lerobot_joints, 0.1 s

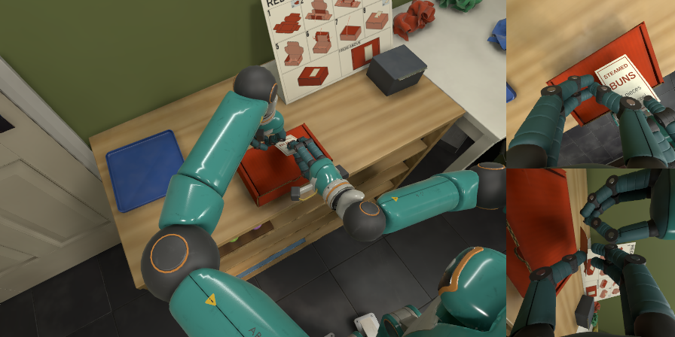R joints 59 9 -63 99 -24 -89 75, 534 87 939, 95 4 -30, 30 2 95, 6, tips 0 -15 144, 12 9 145, -12 7 145. L joints 87 47 -68 77 -94 78 -72, 590 137 926, 14 -14 -98, -50 -86 5, 0, tips 0 5 145, 12 -4 146, -12 -3 146. Torso joints 470. Base. Camera 223 304 1531, 46 -16 -88, -41 -91 -5
{"right_j1.pos": 59.4, "right_j2.pos": 9.2, "right_j3.pos": -63.1, "right_j4.pos": 98.8, "right_j5.pos": -24.4, "right_j6.pos": -89.3, "right_j7.pos": 74.8, "right_grip.pos": 4, "right_thumb_x.pos": 0.0, "right_thumb_y.pos": -14.8, "right_thumb_z.pos": 144.0, "right_index_x.pos": 11.5, "right_index_y.pos": 8.8, "right_index_z.pos": 145.4, "right_middle_x.pos": -11.5, "right_middle_y.pos": 7.1, "right_middle_z.pos": 145.1, "left_j1.pos": 87.5, "left_j2.pos": 47.3, "left_j3.pos": -67.5, "left_j4.pos": 77.2, "left_j5.pos": -94.2, "left_j6.pos": 78.4, "left_j7.pos": -72.2, "left_grip.pos": 0, "left_thumb_x.pos": 0.0, "left_thumb_y.pos": 4.7, "left_thumb_z.pos": 144.7, "left_index_x.pos": 11.5, "left_index_y.pos": -3.7, "left_index_z.pos": 145.9, "left_middle_x.pos": -11.5, "left_middle_y.pos": -3.5, "left_middle_z.pos": 146.2, "t1.pos": 469.6, "forward.pos": 0.0, "left.pos": 0.0, "turn_left.pos": 0.0}

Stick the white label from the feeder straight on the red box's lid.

{"right_j1.pos": 58.8, "right_j2.pos": 9.4, "right_j3.pos": -64.1, "right_j4.pos": 96.7, "right_j5.pos": -25.3, "right_j6.pos": -87.2, "right_j7.pos": 75.5, "right_grip.pos": 4, "right_thumb_x.pos": 0.0, "right_thumb_y.pos": -15.0, "right_thumb_z.pos": 143.9, "right_index_x.pos": 11.5, "right_index_y.pos": 8.9, "right_index_z.pos": 145.3, "right_middle_x.pos": -11.5, "right_middle_y.pos": 7.2, "right_middle_z.pos": 145.1, "left_j1.pos": 89.4, "left_j2.pos": 42.4, "left_j3.pos": -69.0, "left_j4.pos": 71.8, "left_j5.pos": -95.1, "left_j6.pos": 80.7, "left_j7.pos": -63.3, "left_grip.pos": 0, "left_thumb_x.pos": 0.0, "left_thumb_y.pos": 3.2, "left_thumb_z.pos": 144.1, "left_index_x.pos": 11.5, "left_index_y.pos": -2.3, "left_index_z.pos": 145.3, "left_middle_x.pos": -11.5, "left_middle_y.pos": -2.6, "left_middle_z.pos": 146.4, "t1.pos": 469.5, "forward.pos": 0.0, "left.pos": -0.1, "turn_left.pos": 0.0}
